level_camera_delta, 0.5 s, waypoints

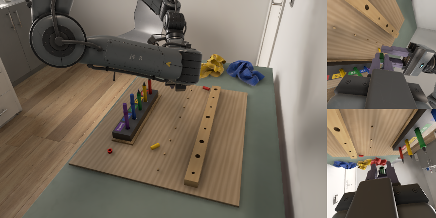R 43 451 772, -3 71 71, -100 0 -5, 28. L 41 436 798, 3 71 -71, 3 -71 -71, 13. Base. Camera 1426, -1 59 81, 100 1 0

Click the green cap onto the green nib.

R495510454492484485500 L490481518506502498487
